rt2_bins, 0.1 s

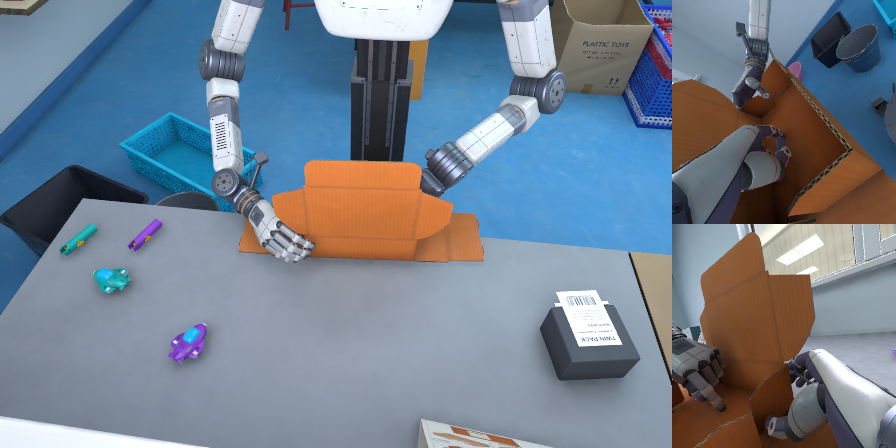R 406 -116 795, 4 86 -51, 89 20 40, 57, tips 15 11 124, 21 83 125, 4 83 125, -12 83 121, -28 85 109. L 364 61 773, 26 0 -96, -12 99 -4, 0, tips 33 -78 95, 29 -109 122, 5 -40 64, -10 -38 58, -22 -38 55. Base. Camera 1093 57 1608, -67 -11 -74, -14 99 -1

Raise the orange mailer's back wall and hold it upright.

0 128 128 125 127 129 126 108 128 128 128 128 128 128 128 128 128 128 128 128 128 128 128 128 128 128 128 128 128 255 128 128 128 128 127 128 128 128 128 128 128 128 128 128 128 128 128 128
